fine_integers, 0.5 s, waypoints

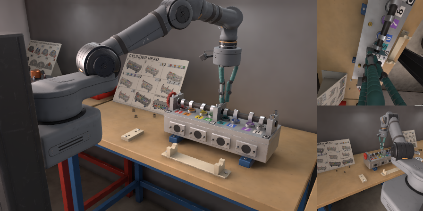R 666 -199 1008, -1 0 -100, -52 -85 1, 12. Base. Camera -322 -613 1359, 76 56 -34, 59 -80 0
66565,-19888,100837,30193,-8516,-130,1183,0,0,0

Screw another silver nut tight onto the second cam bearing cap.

66535,-19990,100827,20596,-23532,-74,598,0,-18,-1
